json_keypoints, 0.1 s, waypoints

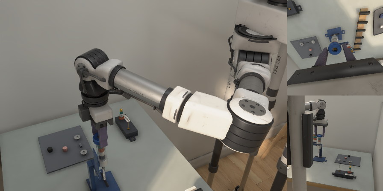R 730 -49 211, 1 0 -100, -1 100 0, 48. Base. Camera 892 515 724, -40 -74 -55, -88 47 0
{"arm": {"points": [728.7, -49.9, 331.2, 730.2, -83.4, 211.1, 729.5, -15.4, 211.4]}, "base": [0.0, 0.0, 0.000]}

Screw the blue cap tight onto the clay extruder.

{"arm": {"points": [728.2, -48.5, 331.3, 752.2, -74.2, 211.7, 707.2, -23.3, 210.9]}, "base": [0.1, -0.4, 0.000]}
